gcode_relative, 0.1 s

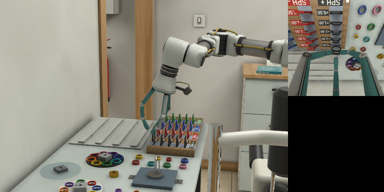R 594 7 83, 27 2 -96, 42 90 14, 21, tips 0 -18 200, 16 11 200, -12 7 198. Base. Camera 244 1353 542, 26 -93 -24, -96 -27 0

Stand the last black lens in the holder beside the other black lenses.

G91 G1 X0.0 Y-0.4 Z-2.4 A0.0 B0.0 C0.0 S6.2
